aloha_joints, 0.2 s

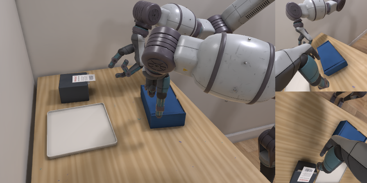R joints 43 27 -18 91 34 -87 -145, 806 -317 909, 84 -10 -53, -47 33 -82, 13, tips 21 35 153, 23 83 155, 9 54 93. L joints 66 14 -49 67 79 -81 -66, 747 -48 907, 1 -2 -100, 19 98 -2, 61, tips 22 -2 153, 21 -113 154, 9 -54 93. Torso joints 542. Base. Camera 1017 542 1321, -29 -81 -50, -94 33 1
[1.149, 0.247, -0.858, 1.163, 1.385, -1.420, -1.148, 0.51, 0.022, -0.002, 0.153, 0.021, -0.113, 0.154, 0.009, -0.054, 0.093, 0.744, 0.469, -0.309, 1.580, 0.594, -1.522, -2.534, 0.11, 0.021, 0.035, 0.153, 0.023, 0.083, 0.155, 0.009, 0.054, 0.093, 0.542, 0.000, 0.000, 0.000]

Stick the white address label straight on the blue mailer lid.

[1.148, 0.246, -0.860, 1.159, 1.387, -1.423, -1.149, 0.52, 0.021, -0.002, 0.154, 0.021, -0.114, 0.154, 0.009, -0.054, 0.093, 0.810, 0.453, -0.321, 1.444, 0.594, -1.476, -2.593, 0.12, 0.021, 0.034, 0.153, 0.023, 0.083, 0.155, 0.009, 0.054, 0.093, 0.542, 0.000, 0.000, 0.000]
